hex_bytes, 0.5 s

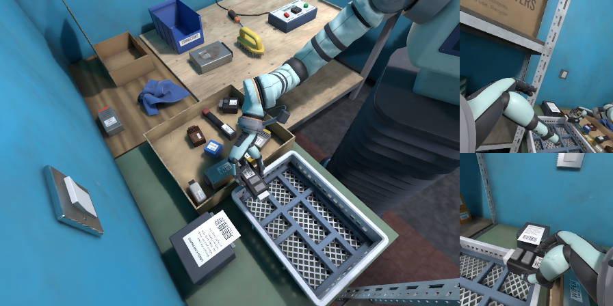R 16 501 243, 31 77 -55, -87 -1 -50, 25, tips 12 12 104, 13 63 105, 5 38 53. L 393 320 54, -69 37 62, 71 18 68, 81, tips 13 10 103, 18 -89 104, 3 -89 105. Base. Camera 1525, -6 84 53, 100 7 0

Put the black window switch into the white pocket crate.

BAD503B92885815746E028008008008008008008008008007FC8017F8800800800000800800800800800800800800800800800800
